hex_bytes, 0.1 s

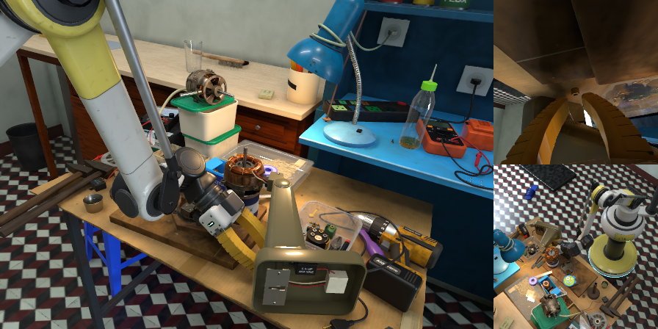R 79 501 480, 72 61 -34, 43 0 90, 25. Camera 533, 3 49 87, 100 -6 0

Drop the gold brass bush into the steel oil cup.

80880681F800800800C87
